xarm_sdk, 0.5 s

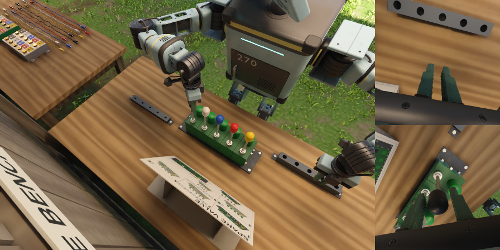R 400 -132 233, -1 1 -100, -67 -74 0, 42. L 374 408 171, 0 -1 -100, 1 100 -1, 14. Base. Camera 811 170 904, -41 -33 -85, -59 81 -3
right.set_servo_cartesian([399.9, -132.3, 232.9, -179.7, 0.7, -42.2])
right.set_gripper_position(322)
left.set_servo_cartesian([373.8, 408.1, 171.4, -179.6, 0.2, 179.7])
left.set_gripper_position(109)
base.move(0.0, 0.0, 0.0)

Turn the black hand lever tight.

right.set_servo_cartesian([399.9, -132.3, 232.0, -179.0, 0.1, 24.9])
left.set_servo_cartesian([373.7, 408.1, 170.6, -179.6, 0.1, 179.7])
base.move(0.1, 0.0, 0.0)
